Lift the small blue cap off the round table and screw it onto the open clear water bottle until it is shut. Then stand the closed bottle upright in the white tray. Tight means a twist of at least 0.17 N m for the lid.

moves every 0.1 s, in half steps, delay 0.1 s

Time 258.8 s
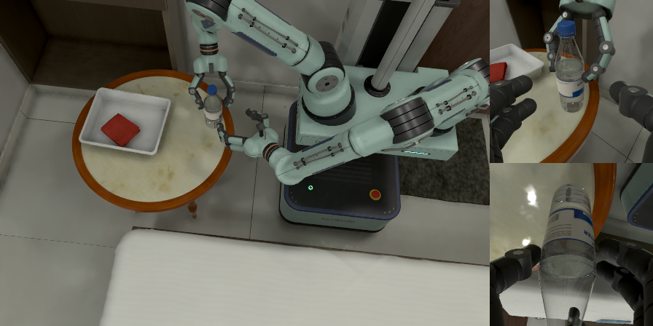C565 R484809456507583445599500513063t500454677i515540678m485540678e486679444 L504796429444534575580500560089t500557676i515445678m485445678e600705377

Ri500495500m500495500
Ri500495500m500495500
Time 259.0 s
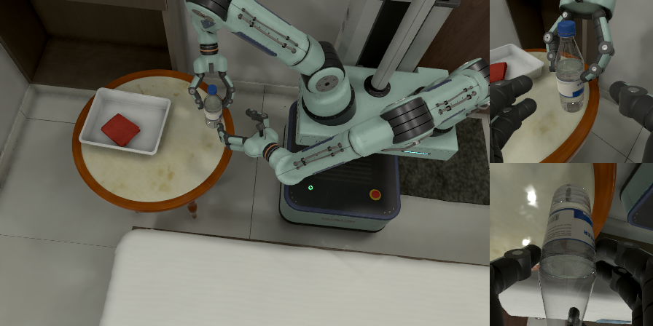C565 R484809456507583445599500513061t500454676i515537678m485537678e486679444 L504796429444534575580500560089t500557676i515445678m485445678e600705377

Ri500495500m500495500
Ri500495500m500501500
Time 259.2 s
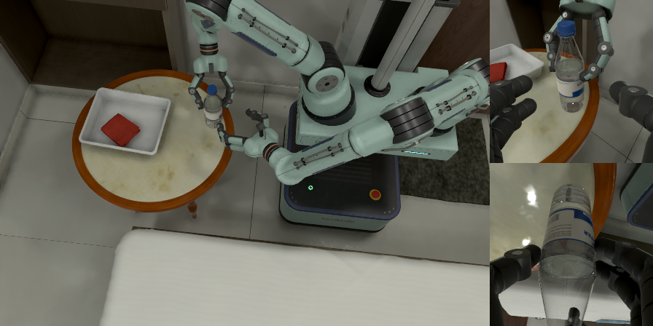C565 R484809456507583445599500513059t500454676i515535678m485535678e486679444 L504796429444534575580500560089t500557676i515445678m485445678e600705377

Rt500504500i500498500m500498500
Rt500510499i500495499m500495499
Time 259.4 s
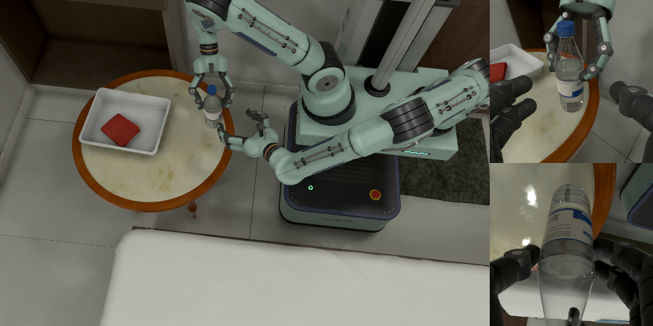C565 R484809456507583445599500513059t500454676i515534678m485535678e486679444 L504796429444534575580500560089t500557676i515445678m485445678e600705377

Rt500515498i500491498m500490498
Ri500490497m500490497
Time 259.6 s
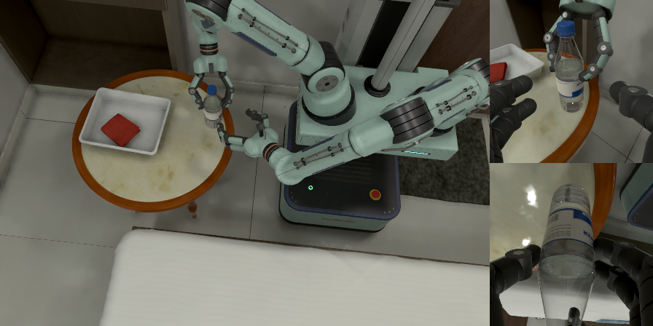C565 R484809456507583445599500513056t500456677i515534678m485535678e486679444 L504796429444534575580500560089t500557676i515445678m485445678e600705377

Rt500515497i500488497m500488497
hold
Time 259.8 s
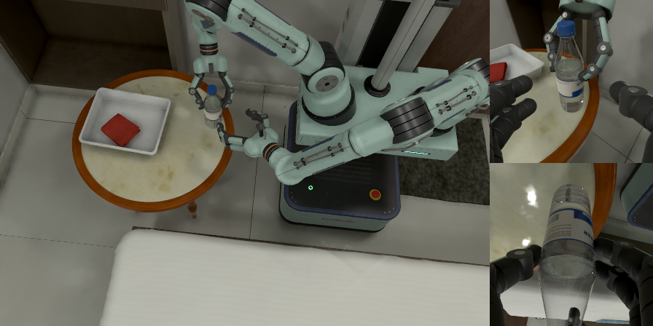C565 R484809456507583445599500513055t500456676i515533678m485534678e486679444 L504796429444534575580500560089t500557676i515445678m485445678e600705377

R500486500
R500464502
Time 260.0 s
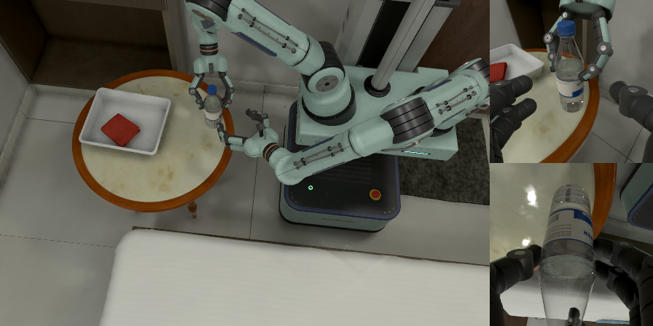C565 R484809456507583445599500513054t500457676i515533678m485534678e487678444 L504796429444534575580500560089t500557676i515445678m485445678e600705377

R482442501500508500500
R456428501502516500500
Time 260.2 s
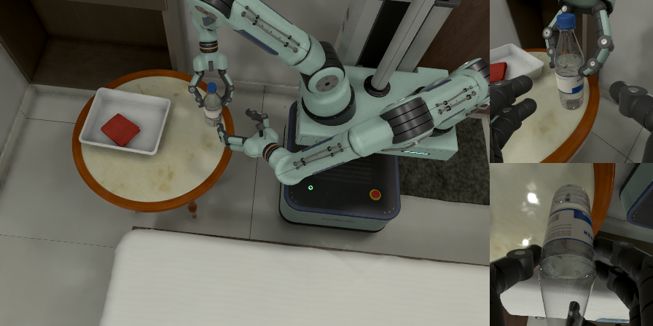C565 R483803457506583445599500511054t500457676i515533678m485534678e491673444 L504796429444534575580500560089t500557676i515445678m485445678e600705377

R428434499504524500500
R406450500504532500500
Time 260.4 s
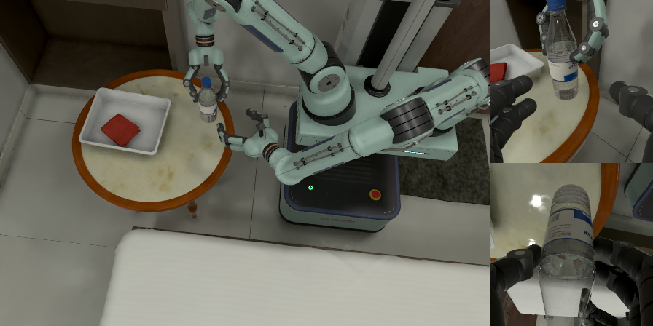C565 R476796457502584446600500503054t500457676i515533678m485534678e497668444 L504796429444534575580500560089t500557676i515445678m485445678e600705377

R394468499502538500500
R388480499502540502500
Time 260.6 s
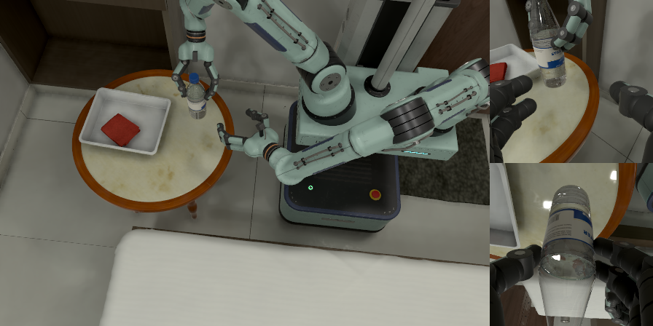C565 R464793457495585447599499489054t500457676i515533678m485534678e497667442 L504796429444534575580500560089t500557676i515445678m485445678e600705377

R388486499500540502500
R388490499500540502500
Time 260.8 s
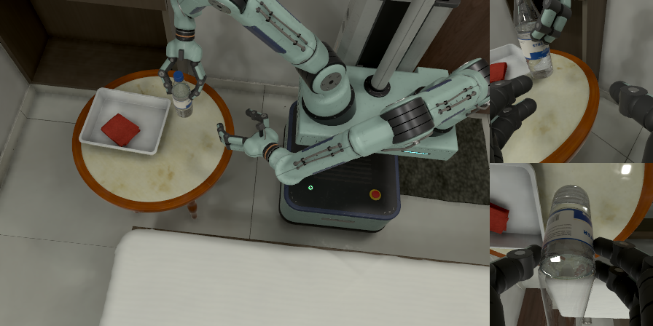C565 R453792456488585449597499476054t500457676i515533678m485534678e495669440 L504796429444534575580500560089t500557676i515445678m485445678e600705377

R390494501498540502500
R392496501498540504500
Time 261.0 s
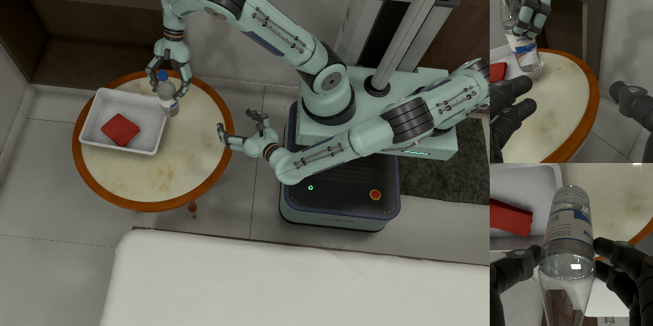C565 R441791456481585451593499462054t500457676i515533678m485534678e493672437 L504796429444534575580500560089t500557676i515445678m485445678e601705377

R404498500496536506500
R420500499496528506500
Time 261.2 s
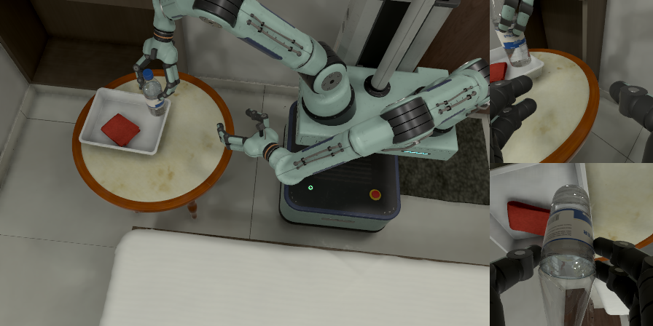C565 R430791456474584453587499451054t500457676i515533678m485534678e489676434 L504796429444535575580500560089t500557676i515445678m485445678e601705377

R450498501498518504500
R478498501
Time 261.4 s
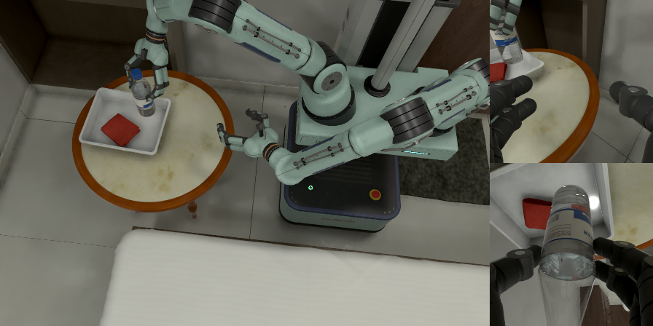C565 R424791456470583454583499445054t500457676i515533678m485534678e488678433 L504796429444535575580500560089t500557676i515445678m485445678e601705377

R496498502500504502500
R502498502
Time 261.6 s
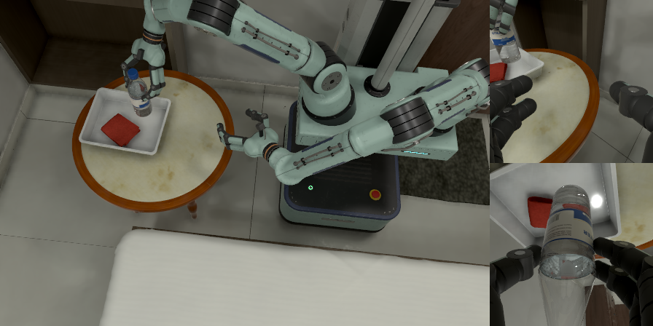C565 R423791456469583454583500444054t500457676i515533678m485534678e487678433 L504796429444534575580500560089t500557676i515445678m485445678e600705377

hold
hold
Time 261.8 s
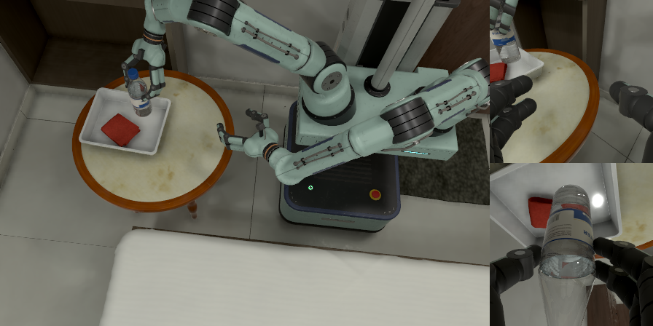C565 R423791456468583454582500443054t500457676i515533678m485534678e488678433 L504796429444534575580500560089t500557676i515445678m485445678e600705377

R502500500
R504518502
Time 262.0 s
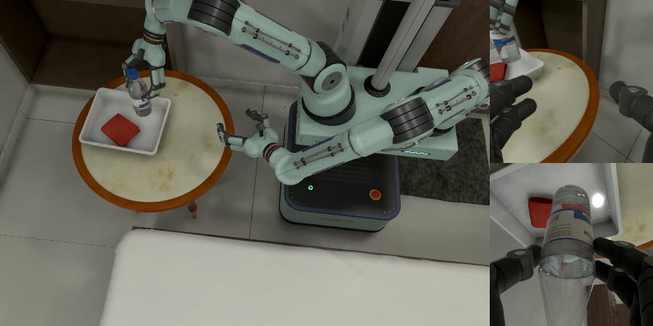C565 R423791456468583454582500443054t500457676i515533678m485534678e488678433 L504796429444534575580500560089t500557676i515445678m485445678e600705377

R506540502
R506552500
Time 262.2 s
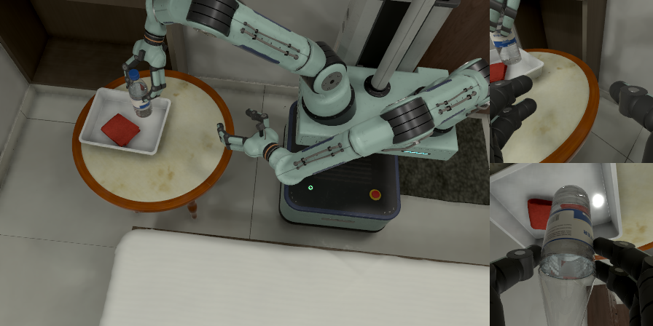C565 R424795457468583454582500443054t500457676i515533678m485534678e485681433 L504796429444534575580500560089t500557676i515445678m485445678e600705377

R504552500
R504546500
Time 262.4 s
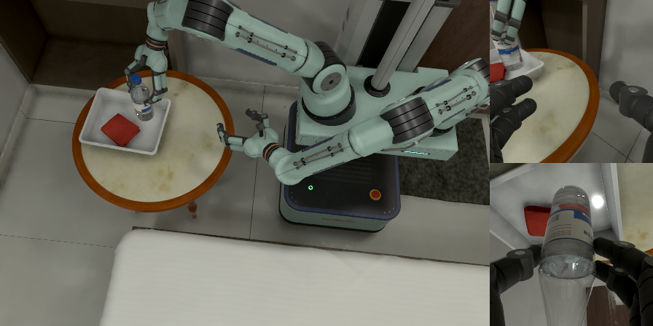C565 R424801456468583454582500443054t500457676i515533678m485534678e482685432 L504796429444534575580500560089t500557676i515445678m485445678e600705377

R502540500
R502528500
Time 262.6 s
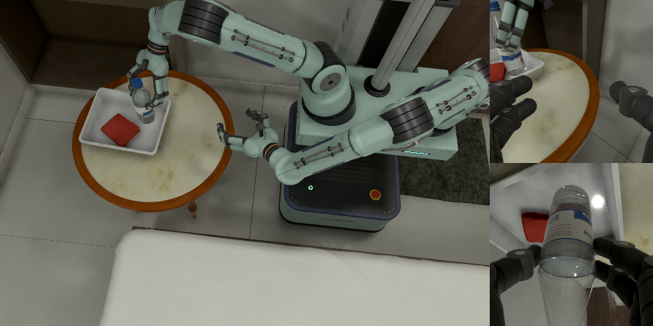C565 R424806456468583454582500443054t500457676i515533678m485534678e480688432 L504796429444534575580500560089t500557676i515445678m485445678e600705377

R500518500
R502510502
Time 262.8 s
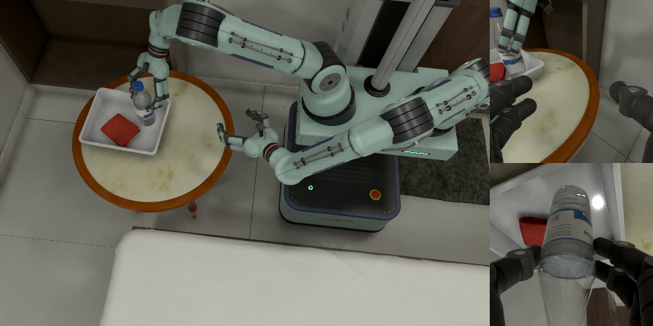C565 R424808456468583454582500443054t500457676i515533678m485534678e479690432 L504796429444534575580500560089t500557676i515445678m485445678e600705377

hold
hold
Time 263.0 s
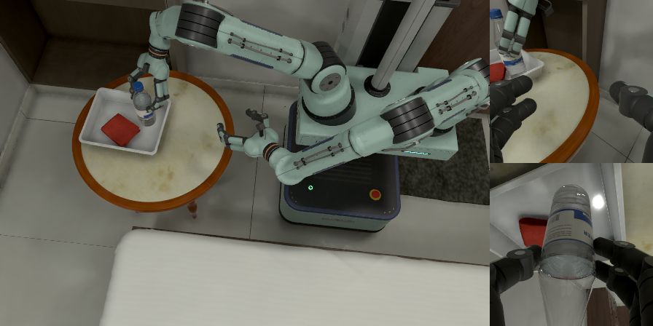C565 R424808456468583454582500443054t500457676i515533678m485534678e479690432 L504796429444534575580500560089t500557676i515445678m485445678e600705377

hold
R502504500t500507499i500494499m500494499
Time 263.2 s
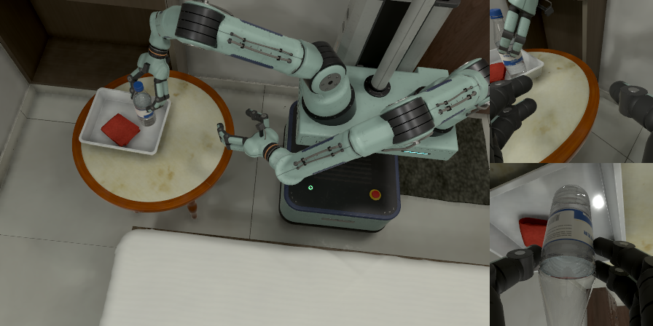C565 R424808456468583454582500443054t500457676i515533678m485534678e479690432 L504796429444534575580500560089t500557676i515445678m485445678e600705377

Rt500501500i500499500m500499500
Rt500499500i500501500m500501500
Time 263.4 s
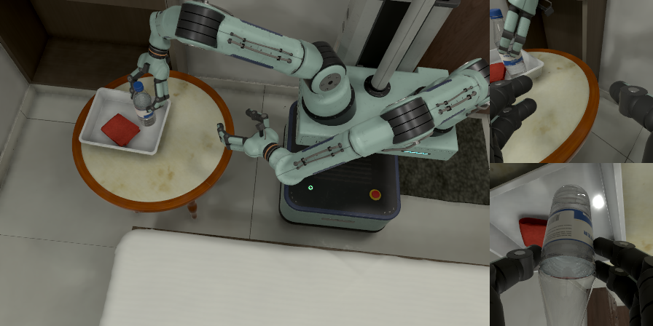C565 R424808456468583454582500443055t500456676i515533678m485534678e479690432 L504796429444534575580500560089t500557676i515445678m485445678e600705377

hold
Rt500499500i500501500m500501500
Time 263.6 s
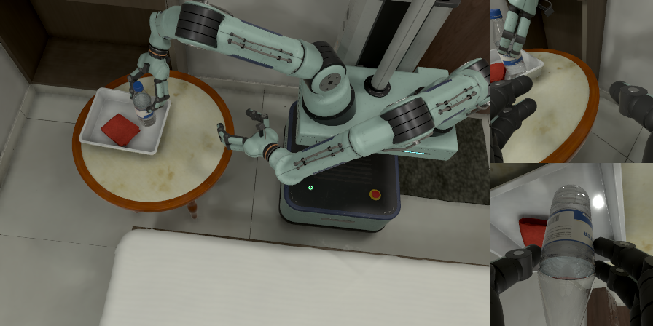C565 R424809456468583454582500443058t500455676i515534678m485536678e479690432 L504796429444534575580500560089t500557676i515445678m485445678e600705377

Ri500501500m500501500
Rt500496500i500505500m500505500
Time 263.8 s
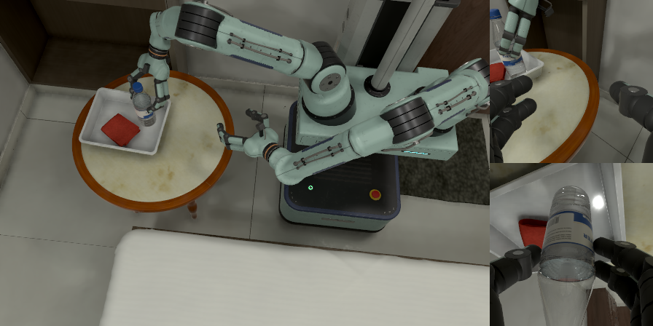C565 R424809457468583454582500443059t500454676i515534678m485536678e479690432 L504796429444534575580500560089t500557676i515445678m485445678e600705377

Rt500491500i500512500m500513500
Rt500491500i500513500
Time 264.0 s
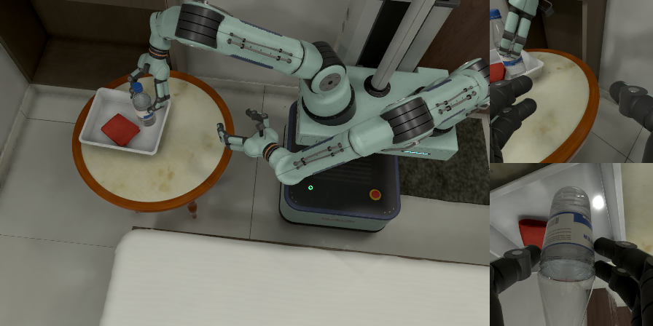C565 R424809457468583454582500443066t500451677i515539678m485540678e479690432 L504796429444534575580500560089t500557676i515445678m485445678e600705377

Rt500496500m500508500
Rt500501500
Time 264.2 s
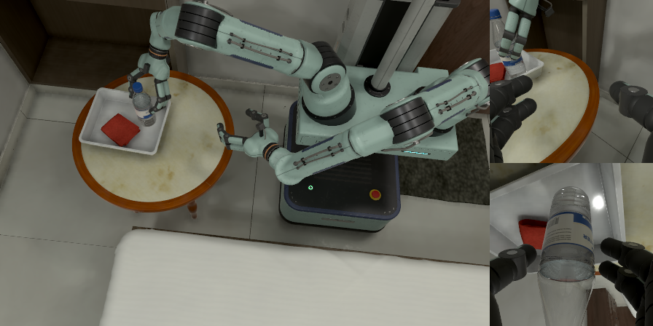C565 R425809457468583454582500443079t500446677i515546678m485548678e479690432 L504796429444534575580500560089t500557676i515445678m485445678e600705377

Rt500503500
R502490504t500497500i500506500m500505500
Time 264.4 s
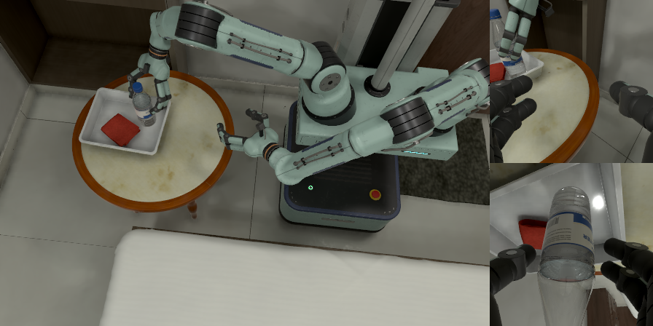C565 R425809457468583454582500443078t500447677i515548678m485548678e479690432 L504796429444534575580500560089t500557676i515445678m485445678e600705377

R509474513t500493500i500509500m500509500
R518456525t500489500i500512500m500512500
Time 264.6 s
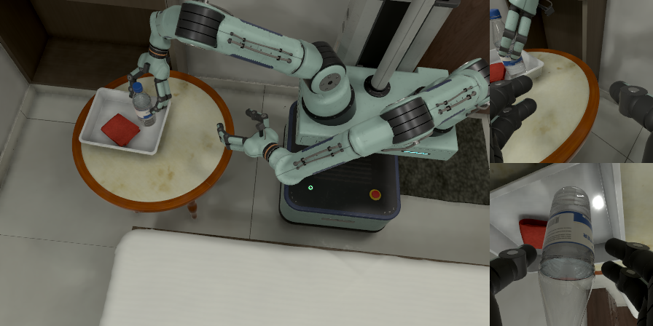C565 R425807458468583454582500443085t500444677i515552678m485552678e480689433 L504796429444534575580500560089t500557676i515445678m485445678e600705377

R528440538t500493500
R533428548t500497500m500505500
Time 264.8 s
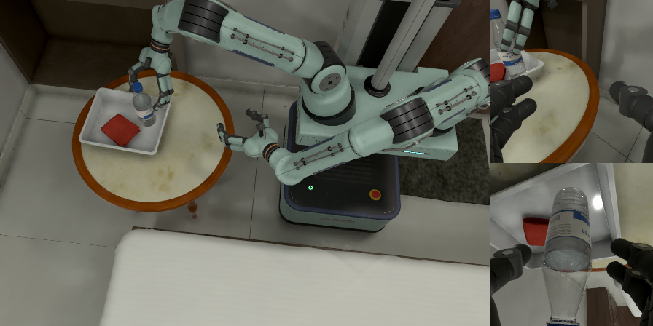C565 R428801461468583454582500443098t500438677i515559678m485559678e483684435 L504796429444534575580500560089t500557676i515445678m485445678e600705377

R536422556
R540424559
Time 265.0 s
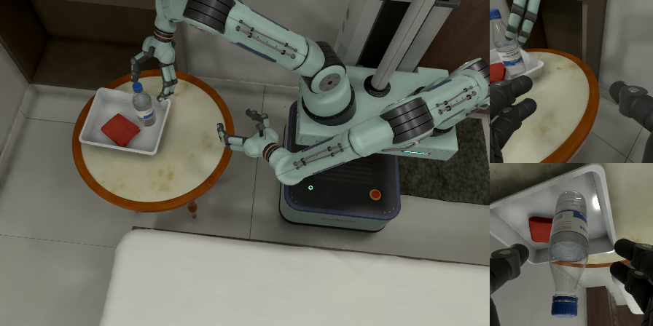C565 R431793467468583454582501443100t500438677i515560678m485560678e487678439 L504796429444534575580500560089t500557676i515445678m485445678e600705377

R542428561
R539436555
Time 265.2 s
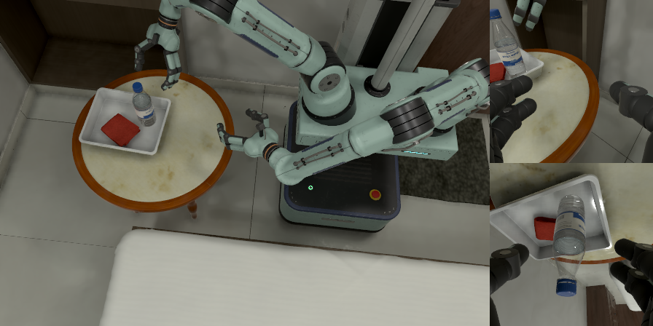C565 R436785473468583454582501443100t500438677i515560678m485560678e491673442 L504796429444534575580500560089t500557676i515445678m485445678e600705377

R531450546
R522468531
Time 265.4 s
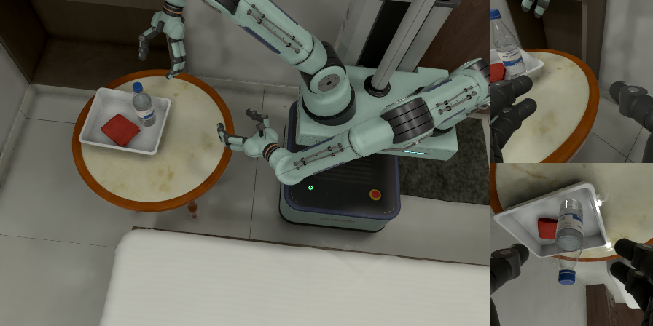C565 R439780478468583454582501443100t500438677i515560678m485560678e494670445 L504796429444534575580500560089t500557676i515445678m485445678e600705377

R509484515
hold
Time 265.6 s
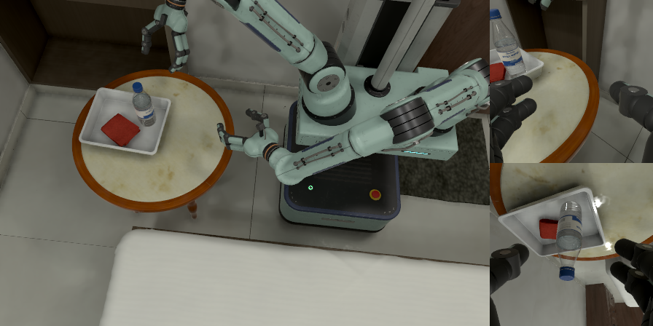C565 R441778480468583454582500443100t500438677i515560678m485560678e495670446 L504796429444534575580500560089t500557676i515445678m485445678e600705377

hold
hold
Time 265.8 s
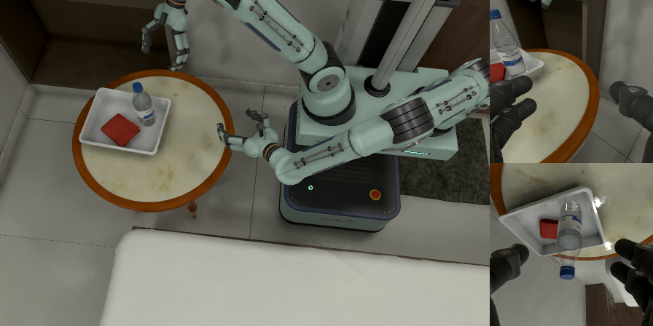C565 R440778480468583454582500443100t500438677i515560678m485560678e495670446 L504796429444534575580500560089t500557676i515445678m485445678e600705377

hold
hold
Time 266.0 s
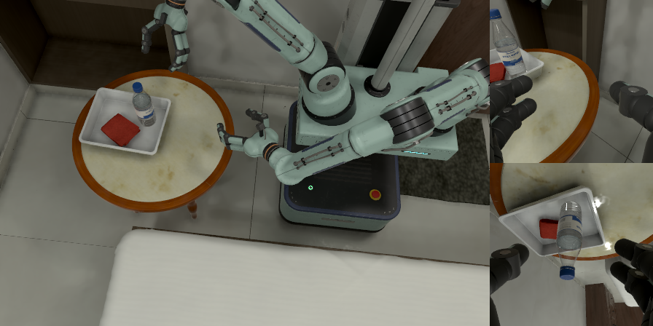C565 R440778480468583454582500443100t500438677i515560678m485560678e495670446 L504796429444534575580500560089t500557676i515445678m485445678e600705377

hold
hold
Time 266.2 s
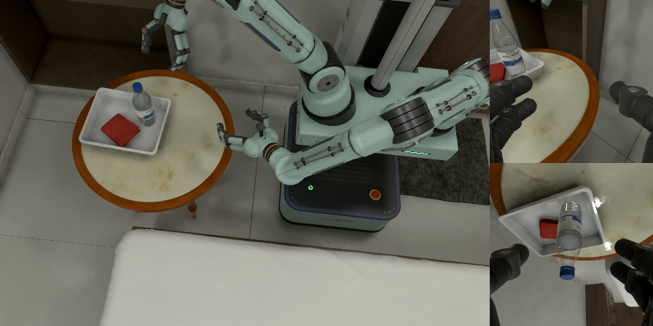C565 R440778480468583454582500443100t500438677i515560678m485560678e495670446 L504796429444534575580500560089t500557676i515445678m485445678e600705377

hold
hold
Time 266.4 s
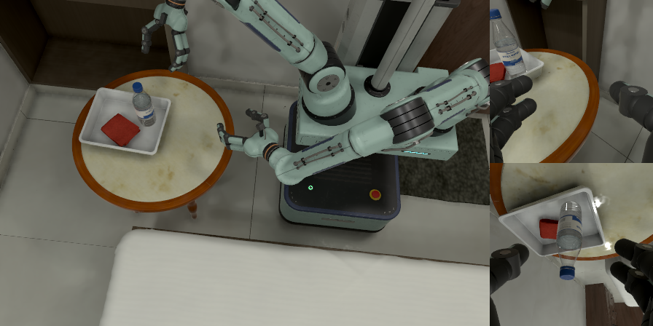C565 R440778480468583454582500443100t500438677i515560678m485560678e495670446 L504796429444534575580500560089t500557676i515445678m485445678e600705377

hold
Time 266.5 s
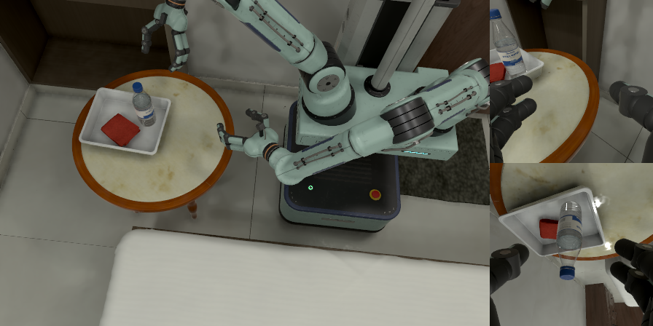C565 R440778480468583454582500443100t500438677i515560678m485560678e495670446 L504796429444534575580500560089t500557676i515445678m485445678e600705377

hold
hold
hold
hold
hold
R502500500
done
